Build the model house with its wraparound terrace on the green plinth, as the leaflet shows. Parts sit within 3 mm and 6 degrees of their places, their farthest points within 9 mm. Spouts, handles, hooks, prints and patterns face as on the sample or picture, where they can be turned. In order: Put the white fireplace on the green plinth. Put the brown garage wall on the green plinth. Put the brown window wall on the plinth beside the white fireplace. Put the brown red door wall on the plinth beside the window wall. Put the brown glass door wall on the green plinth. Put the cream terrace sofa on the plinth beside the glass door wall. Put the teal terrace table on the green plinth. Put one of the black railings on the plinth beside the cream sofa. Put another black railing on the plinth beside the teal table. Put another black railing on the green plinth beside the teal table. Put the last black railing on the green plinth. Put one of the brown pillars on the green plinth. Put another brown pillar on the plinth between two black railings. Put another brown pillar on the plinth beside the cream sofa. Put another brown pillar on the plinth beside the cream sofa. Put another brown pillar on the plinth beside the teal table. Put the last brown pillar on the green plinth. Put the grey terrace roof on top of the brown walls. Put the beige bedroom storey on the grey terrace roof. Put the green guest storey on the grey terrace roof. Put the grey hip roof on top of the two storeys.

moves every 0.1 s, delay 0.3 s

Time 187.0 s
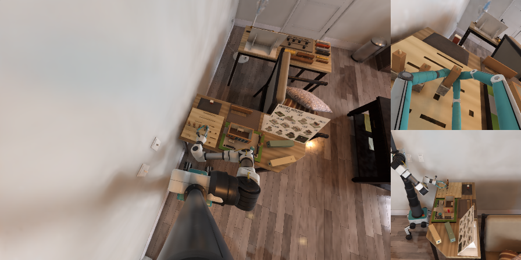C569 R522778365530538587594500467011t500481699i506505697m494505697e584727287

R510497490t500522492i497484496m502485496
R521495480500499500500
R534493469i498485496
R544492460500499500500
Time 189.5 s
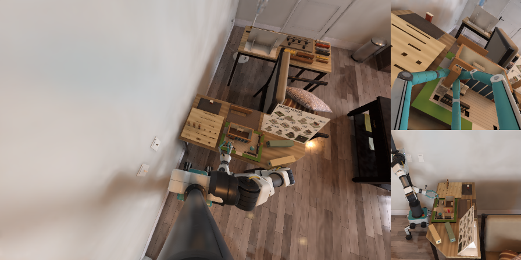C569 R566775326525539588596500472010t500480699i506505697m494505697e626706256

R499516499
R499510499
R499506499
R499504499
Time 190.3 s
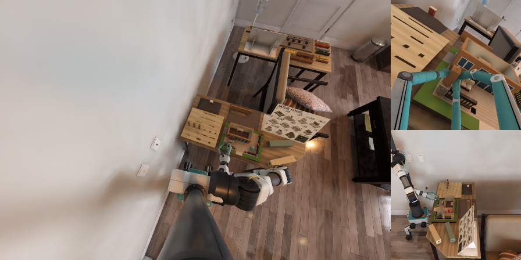C569 R566783326524539589596500473010t500481698i506505697m494505696e624708257

R498509499m514474488
R499507499499502499500
Ri484474488m513474489
hold
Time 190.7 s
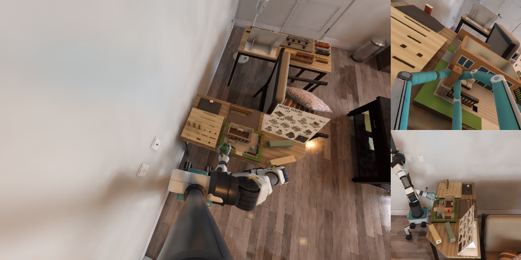C569 R566785327529539587595500468009t500482697i506505697m496506696e621712258

Ri485474488m511473489
hold
hold
R499501499t500535485i486473488m510473490
R499499499500500500500t500527489i486486492m511485493
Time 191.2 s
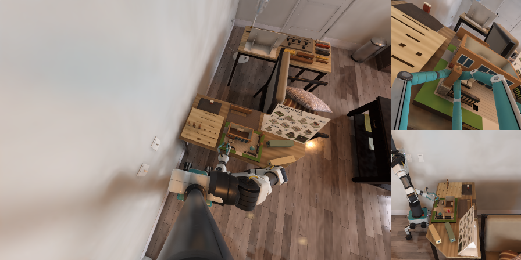C569 R566785327530539587594500467009t500482697i506505697m496505696e621713258

R499499500t500509497i496493498m502493498
Rt500499500i501500500m499500500
Rt500499500m499500500
Rt500499500i502500500m498500500
Rt500499500i502500500m498500500
Rt500494501i508503501m492503501
Rt500487501i518508501m481508502
Rt500490501i516507501m483507502
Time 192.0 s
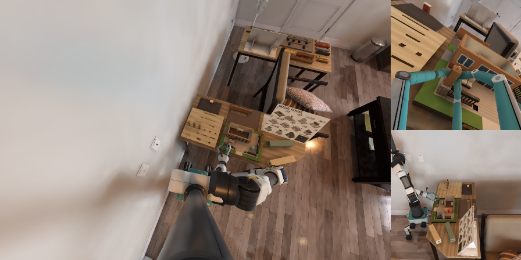C569 R566785327530539587594500467016t500478698i508507697m493507697e621712258

Rt500496501i509504501
Rt500502501m497501501
Rt500503500
Rm498500501
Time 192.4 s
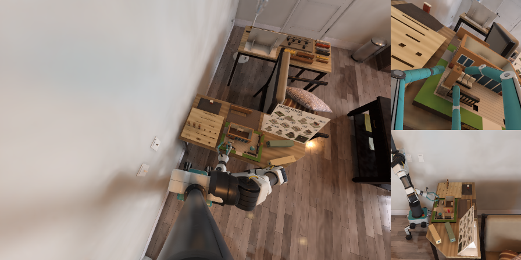C569 R566785327530539587594500467047t500468699i525515699m476514699e621713258

R499499499t500501500m497500501
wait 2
R496496492m496501501
R494492485
R493486481
R492483483m501500500e504499488
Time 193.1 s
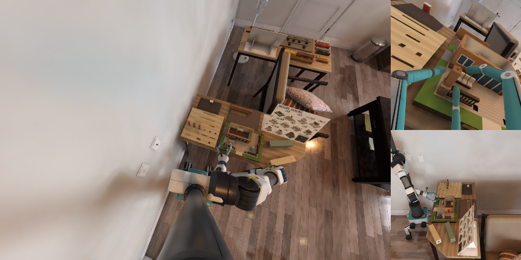C569 R566785327530539587594500467045t500470699i525515699m476514699e621713258

R486484494e499505490
R477487507t500502500i498499500m503498499e491511498
R464491521t500504499i495497499m506497498
R453494532t500502500i499500501m502499500
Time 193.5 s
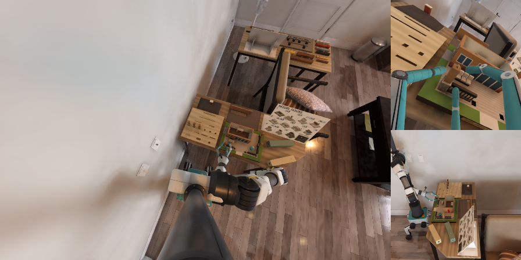C569 R564781322530539587594500467047t500470699i525515699m473515700e621713255

R446497538t500504499i496498499m505497499
R442498541t500499501i501501501m499501501
R441499541501500500500
R441499542
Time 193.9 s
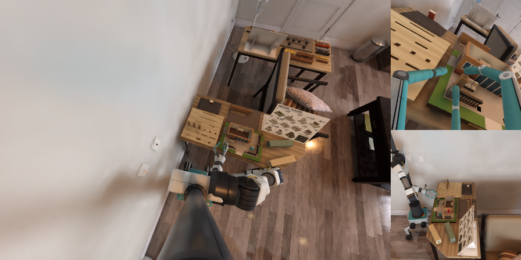C569 R554779328530539587594500467040t500473699i523513699m477513699e613721260

R442500541i501500500e451520535
R442500541
R444501540
R445502538
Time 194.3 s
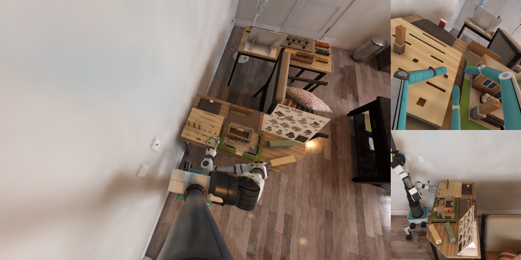C569 R534779342531538587594500467041t500473700i523514700m477514700e597729270

R447504537
R450506534500499500500
R459509528
R469511521
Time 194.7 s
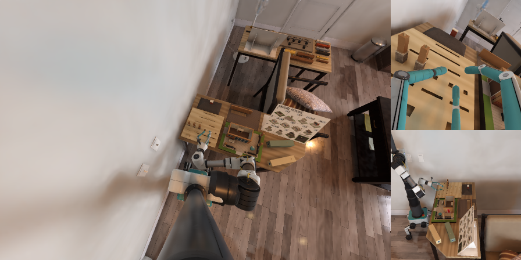C569 R520780353531538587594500467042t500473700i523513700m477514700e581733279

R481509513500500500500
hold
hold
hold
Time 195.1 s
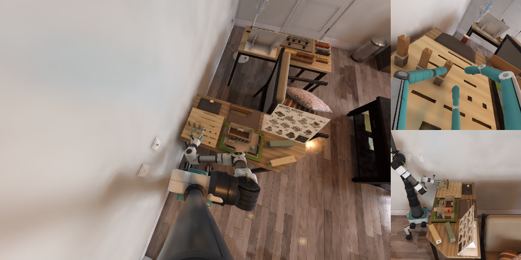C569 R508782361531538587594500467042t500473700i523513700m477514700e571735283

hold
R501503506
R503506513
R506508519
R506508520
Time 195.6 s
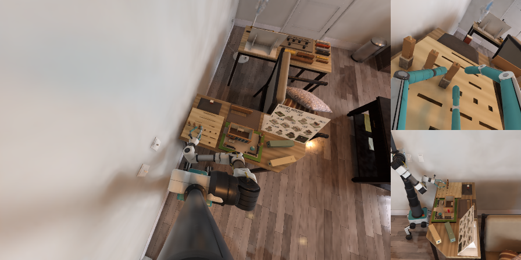C569 R506784363531538587594500467042t500473700i523513700m477514700e570735284

R504506515
R502503509
hold
Rt500504500i497499500m503498500
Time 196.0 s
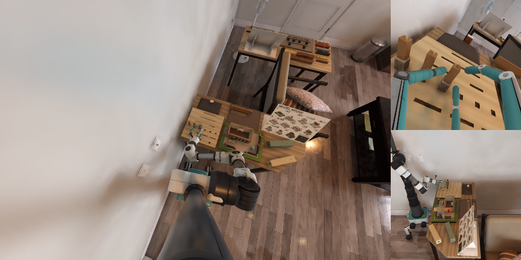C569 R508786368531538587594500467042t500473700i523513700m477514700e570734285

Rt500506500i493496500m505497500
Rt500506500i496497500
Rt500506500i496497500m505497500
Rt500502500i499499500m501499500
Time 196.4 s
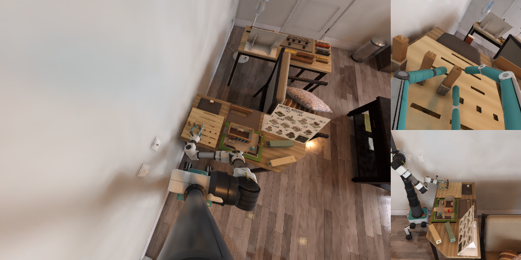C569 R509787370531538587594500467035t500477700i520512700m479512700e569734285

Rt500506498i492496498m507496498
Rt500512496i485491495m514492495
Rt500516494i480489492m519489492
Rt500516495i486489494m513489494
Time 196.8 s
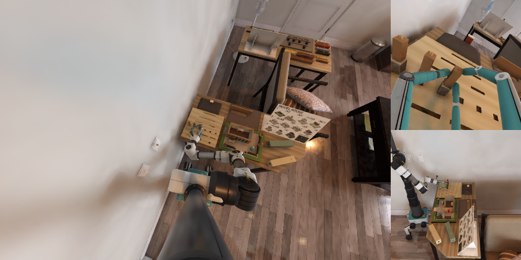C569 R509787370531538587594500467026t500481700i517510700m483510700e569734285

Rt500517494i494488496m506490497
R499498499i496487497m504489497
R499493499t500515495i497487497m504488497
R499487499
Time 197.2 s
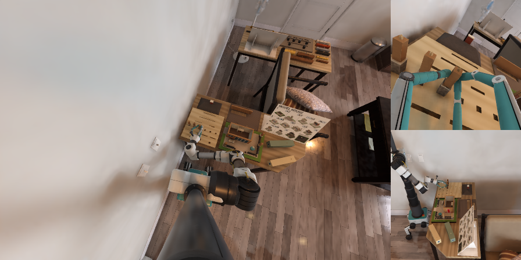C569 R509787370531538587594500467011t500483699i505508696m494508696e570734285

R499477500i497486497m503487497
R499472499
R499476499t500517494i498486497m502488497
R499485499
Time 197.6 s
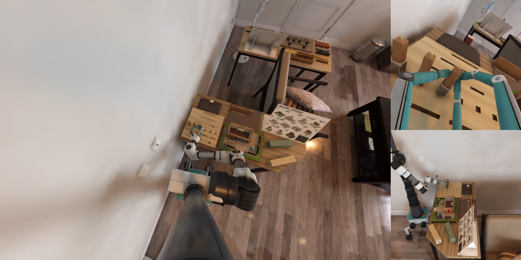C569 R509785369531538587594500467011t500482699i506507697m494507696e570733286

Ri500486497m501488498
hold
Ri500486497m499488498
hold
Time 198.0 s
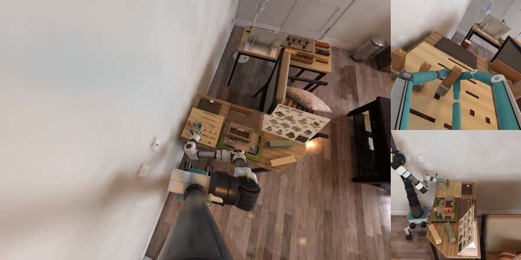C569 R509778369531538587594500467011t500481699i506506697m494506696e572732287

R499497499t500520493i499486496m500486497
R504490496t500522492i498484496m501485496
R511482492t500523492m502485496
R526475482500499500500i498483496m502484496
